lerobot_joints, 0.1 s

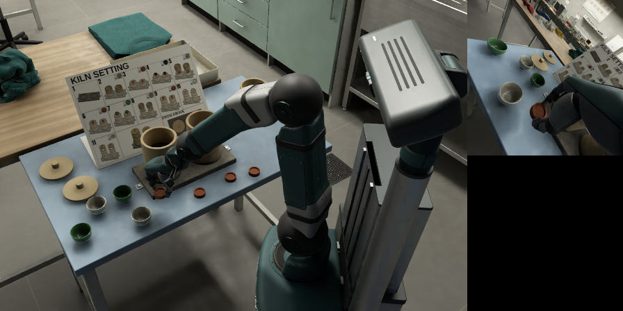R joints 30 2 136 5 0, 440 -199 79, 0 0 -100, 87 -49 0, 18, tips 16 24 124, 15 70 125, 6 44 65. Torso joints 475. Base. Camera 156 680 1006, 7 -75 -66, -100 -9 0
{"j1.pos": 29.7, "j2.pos": 2.2, "j3.pos": 135.9, "j4.pos": 4.8, "j5.pos": -0.3, "grip.pos": 19, "thumb_x.pos": 15.5, "thumb_y.pos": 24.1, "thumb_z.pos": 124.2, "index_x.pos": 15.4, "index_y.pos": 69.7, "index_z.pos": 125.2, "middle_x.pos": 6.4, "middle_y.pos": 44.4, "middle_z.pos": 65.1, "t1.pos": 474.8, "forward.pos": 0.0, "left.pos": 0.0, "turn_left.pos": 0.0}

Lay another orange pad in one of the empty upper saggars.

{"j1.pos": 29.8, "j2.pos": -3.8, "j3.pos": 132.0, "j4.pos": 14.7, "j5.pos": -0.2, "grip.pos": 3, "thumb_x.pos": 16.1, "thumb_y.pos": 30.4, "thumb_z.pos": 123.1, "index_x.pos": 16.1, "index_y.pos": 63.4, "index_z.pos": 124.1, "middle_x.pos": 6.5, "middle_y.pos": 44.5, "middle_z.pos": 64.9, "t1.pos": 474.7, "forward.pos": 0.0, "left.pos": 0.0, "turn_left.pos": 0.0}
